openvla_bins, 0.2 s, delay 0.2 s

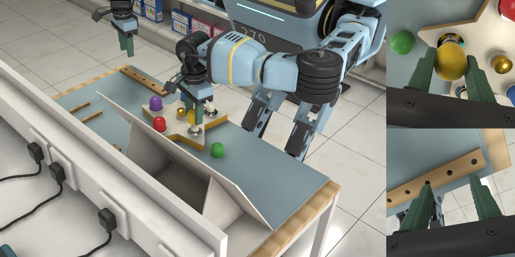R -225 -268 1441, 1 79 62, -52 -52 67, 47. L 3 -35 1173, 0 78 62, -53 -53 66, 37. Base. Camera 809, -1 -78 -62

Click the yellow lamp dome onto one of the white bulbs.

128 128 128 128 128 128 109 128 139 137 128 128 128 55 128 128 128
